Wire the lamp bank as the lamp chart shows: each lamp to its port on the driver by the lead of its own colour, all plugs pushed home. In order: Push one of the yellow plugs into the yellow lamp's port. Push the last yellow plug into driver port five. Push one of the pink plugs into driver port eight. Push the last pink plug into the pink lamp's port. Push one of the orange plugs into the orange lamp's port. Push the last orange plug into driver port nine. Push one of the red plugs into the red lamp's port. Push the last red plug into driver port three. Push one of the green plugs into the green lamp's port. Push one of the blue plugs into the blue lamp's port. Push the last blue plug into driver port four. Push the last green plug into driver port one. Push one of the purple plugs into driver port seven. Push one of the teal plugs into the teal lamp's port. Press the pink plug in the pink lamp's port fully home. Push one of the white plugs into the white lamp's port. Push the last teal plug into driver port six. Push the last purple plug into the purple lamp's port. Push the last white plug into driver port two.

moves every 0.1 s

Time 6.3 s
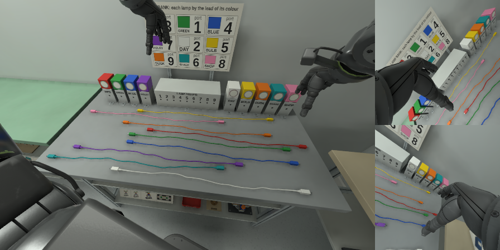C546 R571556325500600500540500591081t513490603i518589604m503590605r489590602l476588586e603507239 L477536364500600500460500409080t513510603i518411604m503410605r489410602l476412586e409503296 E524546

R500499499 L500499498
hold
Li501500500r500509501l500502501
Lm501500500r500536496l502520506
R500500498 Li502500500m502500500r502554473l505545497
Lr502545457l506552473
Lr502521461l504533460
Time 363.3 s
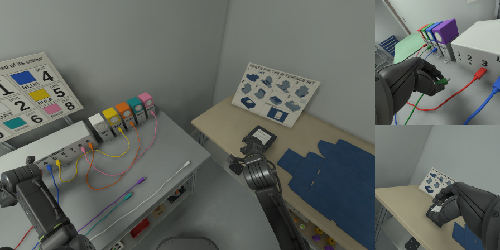C548 R556625334498585552548455575021t513522604i520556606m505557605r492534556l482533550e575626229 L340648295481596520588507547007t512471604i521451606m504450605r492464547l482465543e425626246 E500548

L475501492503478494500e498487554
L480501494502481495500e495486544
L485501495502486496500e494487532
L491500497501491497500e495491520
hold
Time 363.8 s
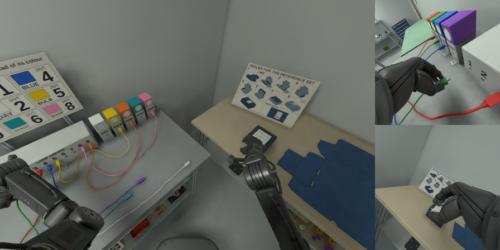C548 R556625334498585552548455575021t513522604i520556606m505557605r492534556l482533550e575625228 L333649293483597520576500565007t512471604i521451606m504450605r492464547l482465543e424622262 E500548

Lt501483493i498510496m501508496
Lt501483494
hold
Li497508497m499508496
hold
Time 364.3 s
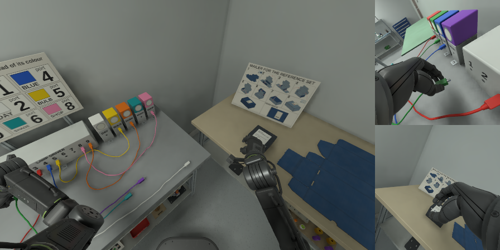C548 R556625334498585552548455575021t513522604i520556606m505557605r492534556l482533550e575626228 L333648293483597519575500566008t511472604i520452605m505450605r492464547l482465543e424621263 E500548

hold
hold
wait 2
Lt503482493i499509497
L498501502500498500500
L493504507500494500500e495491517
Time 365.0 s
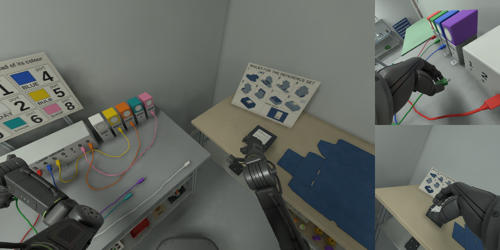C548 R556625334498585552548455575021t513522604i520556606m505557605r492534556l482533550e575626229 L333649293483597519575500566008t511471604i520452606m505450605r492464547l482465543e424621263 E500548

L487508514499491500500e491483529
L482510519499490500500e486476535
L481509521499491500500t503480492i497510496m500509496e483474534
L483505519500494500500t504477491i497511496m500510495e483475528
L487502515t504475489i497512495m499511494e487479522
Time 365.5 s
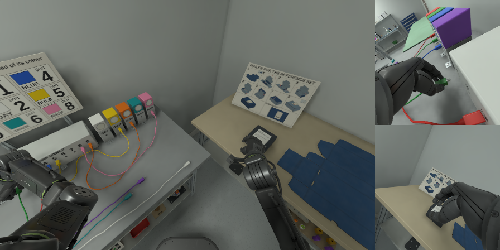C548 R556625334498585552548455576021t513522604i520556606m505557605r492534556l482533550e575626228 L326652300481597516566500575007t512471604i520452606m506450605r492464547l482465543e418612275 E500548

L491499511i498513495e491484516
L494498507e494488512
L497499505t504478491i498512496m500510496e496491509
L498499504t503482494i498509497m500508497e497493507
L499500504
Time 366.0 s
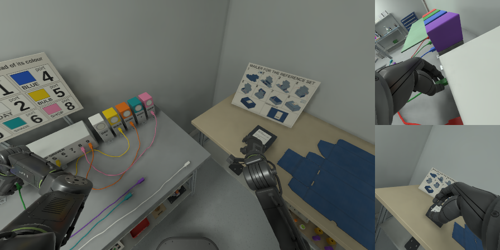C548 R556625334498585552548455575021t513522604i520556606m505557605r492534556l482533550e575626228 L323653304481597516566500576007t511471604i521452606m505449605r492464547l482465543e415607281 E500548

L498499503t504481492i497509496m500509495
Lt505479491i497511496m500510495
Lt506477490i497512495m500512494
Lt506476489
Li497513494
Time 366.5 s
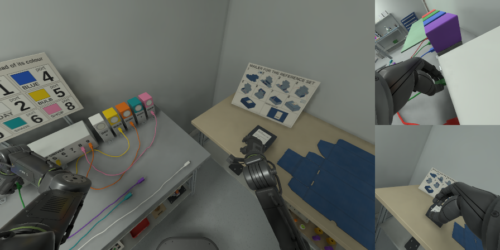C548 R556625334498585552548455575021t513522604i520556606m505557605r492534556l482533550e575626229 L323652305481597516565500576007t511470604i520452606m506449605r492464547l482465543e415606282 E500548

hold
Lt507473487i497515494m498514493
L500500502t509462476i495521489m497520488
L500500504t510460473i495522488m497521487
L499500506t510460473i493523488m497523487
L498500507
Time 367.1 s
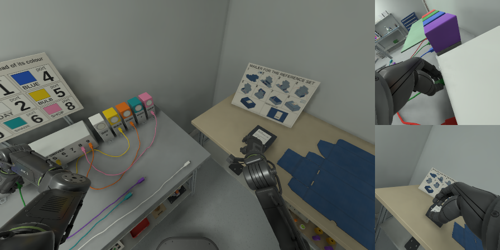C548 R556625334498585552548455575021t513522604i520556606m505557605r492534556l482533550e575626229 L322653305481597516565500576006t510469603i521451606m506449605r492464547l482465543e414606282 E500548

L497501507
L497501507
L496501507
L496501507
L496501507
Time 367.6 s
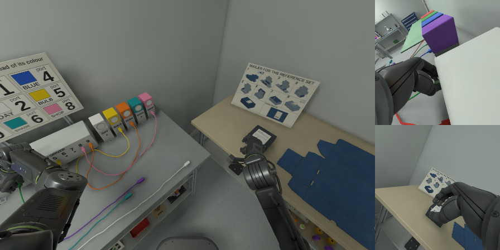C548 R556625334498585552548455575021t513522604i520556606m505557605r492534556l482533550e575626229 L321653307481597515565500576006t509469603i521451606m506449605r492464547l482465543e412605283 E500548

L499501506t512461474i494525487m498524486
hold
L500501506
hold
L499501505
L498501505
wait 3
L500500501500500500500t508476489i498515494m499514493
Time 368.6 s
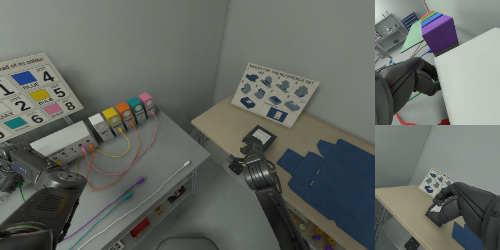C548 R556625335498585552548455575021t513522604i520556606m505557605r492534556l482533550e574626230 L321652307481597516565500576006t510469603i520451606m505449605r492464547l482465543e412604283 E500548

L501499498t501498500i500502500m500502500
L502499498t500501500i500499500m500499500
Lt500501500i499498500m501499500
Lt500501499i499498499m500498499
L502497498t500502499i499498499m500498499
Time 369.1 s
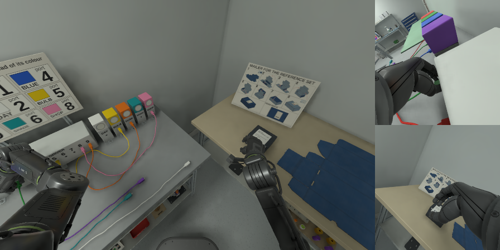C548 R556625334498585552548455576021t513522604i520556606m505557605r492534556l482533550e575626228 L322652306481597515565501576011t510471604i520448606m505446606r492464547l482465543e414605282 E500548

L505490495t501507500i499494499m500494499r500500501l500501502e509500506
L509482490t502506501m500495500r500502505l500502504e519500511
L517476481501503501500i500497500m500498500r500501503l500501503e533503515
L524474472500506501500i501500500m500502501r500502505e541508512
L528476467500508501500m500503500r500501504l501500501
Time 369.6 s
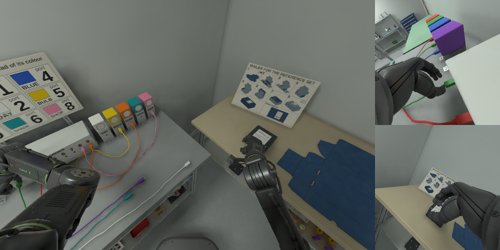C548 R556625334498585552548455575021t513522604i520556606m505557605r492534556l482533550e575626228 L326646301481597517567500574022t512477604i519443605m505442605r492465551l482467546e423606285 E500548

L528480467500509500500t501500500r500501504
L522485473500507500500l500500501
L516490480500505500500l500500501
L510494487500503500500r500500501l500500501
L506497492500502500500l500500501
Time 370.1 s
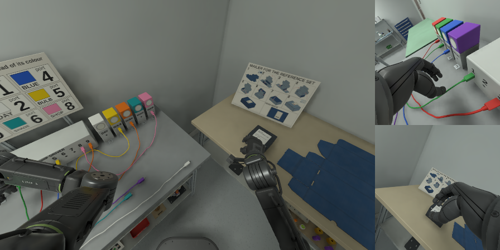C548 R556625334498585552548455575021t513522604i520556606m505557605r492534556l482533550e575626229 L334640291482596519574500567021t512477604i520443605m505444605r492466555l482467548e433611285 E500548

Ll500500501
Ll500500502
hold
hold
L508497503499504503500
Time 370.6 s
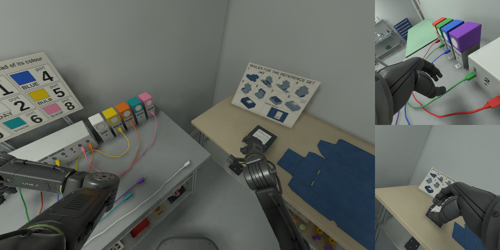C548 R556625334498585552548455575021t513522604i520556606m505557605r492534556l482533550e575626228 L335640291483597520575500566021t513477604i520443605m505444605r492466555l482467550e434611284 E500548

L517496508499508506500
L528494514498513509500e533517482
L535493519498517511500e537525468
L539493521498519513500e535529456
L541494523499521513500e532529449
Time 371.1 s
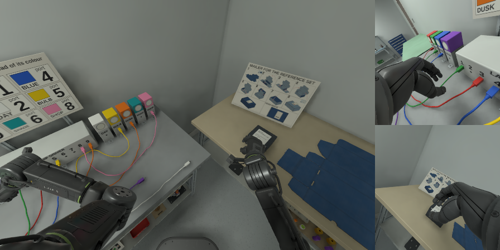C548 R556625334498585552548455575021t513522604i520556606m505557605r492534556l482533550e575626228 L347637297473594521586514550021t513477604i520443605m505444605r492466555l482467550e446618276 E500548

L542494525500521513500e526525446
L543495527500522512500e519522445
L544494529501522511500e513518445
L545495530501523511500e505515446
L545494531502523510500e495512446
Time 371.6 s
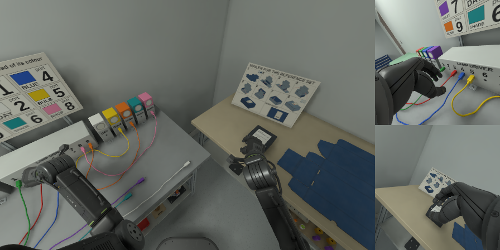C548 R556625334498585552548455575021t513522604i520556606m505557605r492534556l482533550e575626229 L364634309465589530593530522021t513477604i520443605m505444605r492466555l482467550e454627254 E500548

L545494531502523510500e484510447
L546494532502524509500e472507450
L547495532502524508500e463504454
L547495531502525506500e455500461
L548494530501525505500e449496469
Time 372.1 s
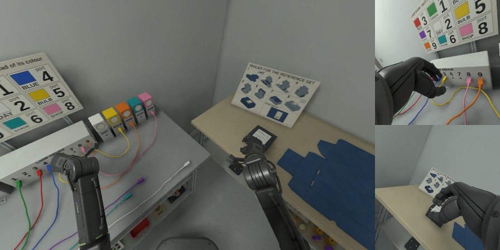C548 R556625334498585552548455575021t513522604i520556606m505557605r492534556l482533550e575626229 L383631323466583544591541493021t513477604i520443605m505444605r492466555l482467550e443630235 E500548

L548495529501526504500e446493478
L549495527500526504500e457493486
L550494523500526503500e471494492
L551493519499525503500e482496495
L553493514499525503500e493498495
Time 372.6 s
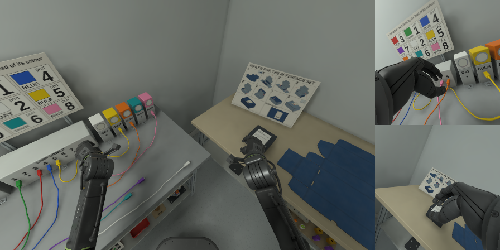C548 R556625334498585552548455575021t513522604i520556606m505557605r492534556l482533550e575626229 L403629334478582553580546462021t513477604i520443605m505444605r492466555l482467550e429628229 E500548

L554493509498525503500e496498494
L556493502497525502500e495498492
L557492498497525502500
L557492495496525502500
L555493494496524502500
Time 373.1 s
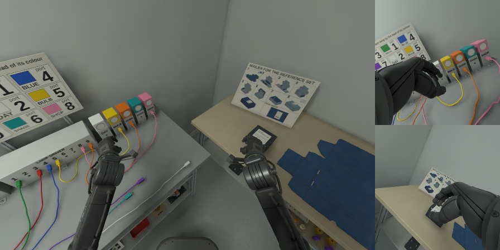C548 R556625334498585552548455575021t513522604i520556606m505557605r492534556l482533550e575626229 L427626335493584554560547435021t513477604i520443605m505444605r492466555l482467550e427627227 E500548

L547494494497520501500
L536496494498516500500
L522497496498510500500
hold
hold
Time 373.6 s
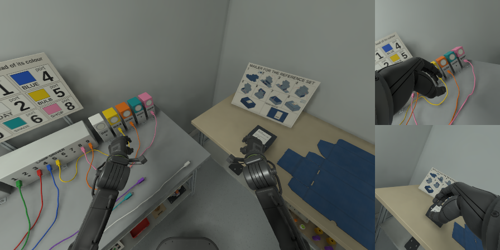C548 R556625334498585552548455575021t513522604i520556606m505557605r492534556l482533550e575626229 L439625334502585552548545424021t513477604i520443605m505444605r492466555l482467550e425626227 E500548

hold
hold
B502497499
B507489494
B515477488
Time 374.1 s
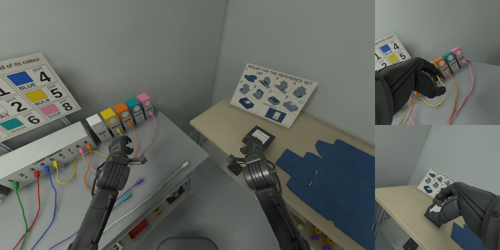C548 R557624335499585552548455575021t513522604i520556606m505557605r492534556l482533550e576626230 L440625334503585552548545424021t513477604i520443605m505444605r492466555l482467550e425627227 E500548

B522466483
B528457479
B532451476
B533448474
B532450475
